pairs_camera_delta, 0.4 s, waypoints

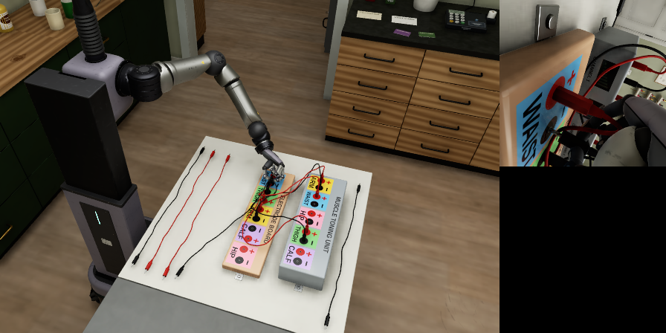R 79 56 1574, -26 95 -20, 95 22 -22, 1, tips 15 28 90, 16 47 91, 6 38 52, -8 37 47. Base. Camera 1185, 1 -72 -69

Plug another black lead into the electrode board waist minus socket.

position x=+0 y=-14 z=-15 grip=-1 thumb thumb_x=+2 thumb_y=+11 thumb_z=-6 index index_x=+2 index_y=-11 index_z=-7 middle middle_x=+0 middle_y=+0 middle_z=+0 ring ring_x=+0 ring_y=+0 ring_z=+0 | base forward=+0 left=+0 turn_left=+0.0
